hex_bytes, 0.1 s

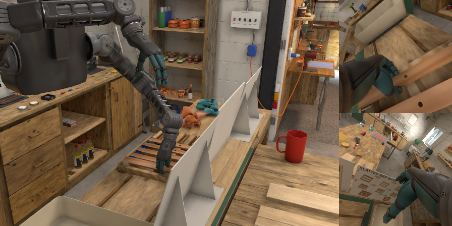R -55 276 1045, 0 100 0, 76 0 -65, 96, tips 15 -12 123, 21 106 124, 4 106 125, -13 107 122. L -12 794 1385, 8 97 23, 35 -24 91, 32, tips 15 -22 124, 25 -68 125, 6 -69 125, -10 -43 56. Base. Camera 866, 1 35 93, 100 -2 0

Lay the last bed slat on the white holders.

80080080080080080000080080080080080080080080080080080080080180681789680B7F9D27800800800800800800800800800800800800800800800
